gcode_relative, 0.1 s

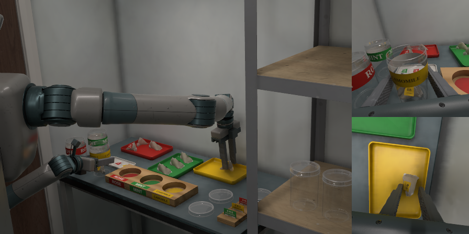R 570 -717 45, 7 -7 -100, 80 -59 10, 41. L 562 -202 72, 90 -34 -27, -36 -93 0, 79. Base. Camera -1295 -772 871, 94 13 -32, 12 -99 -6

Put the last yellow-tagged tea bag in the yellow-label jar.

T1 G91 G1 X0.3 Y0.1 Z-1.0 A0.1 B-0.2 C0.2 S38.2
T2 G91 G1 X0.0 Y0.0 Z0.0 A0.0 B0.0 C0.0 S64.7
